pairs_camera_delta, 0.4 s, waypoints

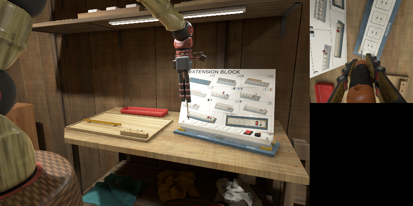R 140 -27 927, 10 95 28, -33 30 -89, 27. Base. Camera 1130, -2 -98 -21

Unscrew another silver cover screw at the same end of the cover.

position x=-1 y=+3 z=-3 rotation rx=-5.2 ry=-49.6 rz=-14.5 grip=-27 | base forward=+0 left=+0 turn_left=+0.0
